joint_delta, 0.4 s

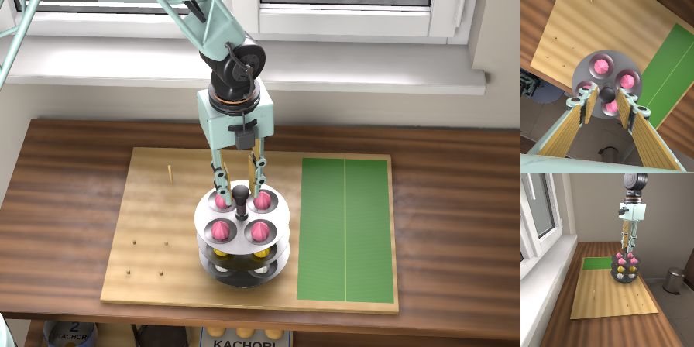R joints 52 31 122 0 27 -75, 414 -492 251, 0 0 -100, 40 -92 0, 42. Torso joints 228. Base. Camera -663 -647 1509, 66 7 -75, 8 -100 -2

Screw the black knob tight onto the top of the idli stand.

R500500501500499502480 B500500500
